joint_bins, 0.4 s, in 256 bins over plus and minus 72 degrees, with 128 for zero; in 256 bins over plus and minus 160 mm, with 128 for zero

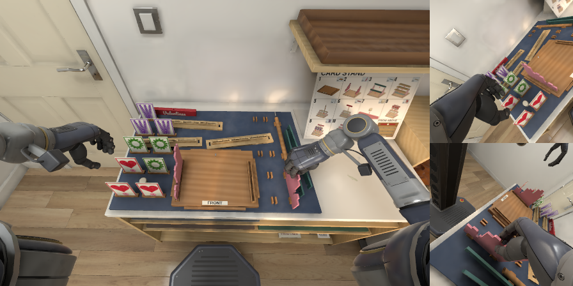R joints 74 56 -84 85 92 -92 -89, 390 -283 96, 0 0 -100, -16 99 0, 1, tips 16 38 125, 21 56 126, 4 54 125, -12 51 122, -28 51 110. L joints -91 -55 123 131 74 -99 5, 348 289 280, 0 0 -100, -95 32 0, 30, tips 15 -24 124, 21 -69 125, 4 -69 125, -12 -70 122, -28 -72 109. Torso joints 632. Base. Head 0 54. Camera 105 0 683, 58 0 -81, 0 -100 0

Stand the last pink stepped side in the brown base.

128 128 129 129 128 127 129 0 128 132 125 128 125 127 128 126 128 128 125 127 128 128 128 128 128 128 128 128 128 128 79 128 128 128 128 128 128 128 128 128 128 128 128 128 128 128 128 128 128 128 128 128
